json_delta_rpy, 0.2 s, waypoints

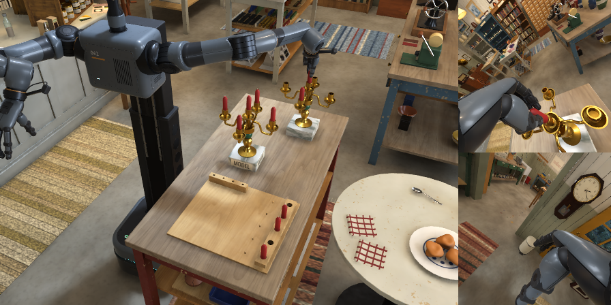R 607 -26 423, 0 0 -100, 100 0 0, 96, tips 17 -13 122, 29 106 123, 6 107 125, -18 107 121. L -357 687 325, 0 0 -100, 97 24 0, 11, tips 17 -33 124, 25 -59 125, 6 -61 124, -14 -43 57. Base. Camera 1306 944 1205, -72 -28 -63, -36 93 0

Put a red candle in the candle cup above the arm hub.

{"right": {"position": {"x": -0.1, "y": 0.6, "z": 0.0}, "rotation": {"roll": 0.0, "pitch": -0.1, "yaw": 0.0}, "thumb": {"thumb_x": 0.0, "thumb_y": 0.1, "thumb_z": 0.0}}, "left": {"position": {"x": 0.1, "y": 0.2, "z": -0.2}, "rotation": {"roll": 0.0, "pitch": -0.1, "yaw": 0.1}, "grip": 0.00, "thumb": {"thumb_x": 1.0, "thumb_y": -5.0, "thumb_z": -1.0}, "index": {"index_x": 0.0, "index_y": 3.0, "index_z": -1.0}, "middle": {"middle_x": 0.0, "middle_y": 3.0, "middle_z": -1.0}, "ring": {"ring_x": 0.1, "ring_y": -0.1, "ring_z": 0.0}}}
